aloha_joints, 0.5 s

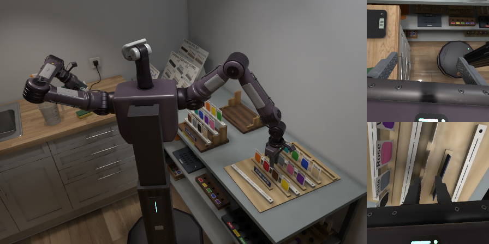R joints 26 147 -122 108 -7 29 18, -114 -605 126, -1 -4 -100, -67 74 -2, 26. L joints 42 130 -35 117 -54 65 50, 332 379 360, 22 -60 -77, -94 -35 0, 110. Torso joints 780. Base. Camera -1214 -172 1162, 82 0 -57, -3 -100 -5
[0.740, 2.277, -0.617, 2.051, -0.936, 1.140, 0.867, 1.00, 0.460, 2.560, -2.125, 1.885, -0.124, 0.499, 0.310, 0.23, 0.780, 0.000, 0.000, 0.000]

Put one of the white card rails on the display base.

[0.740, 2.277, -0.617, 2.051, -0.936, 1.140, 0.868, 1.00, 0.186, 2.543, -2.304, 2.122, 0.258, 0.416, 0.538, 0.23, 0.780, 0.000, 0.000, 0.000]
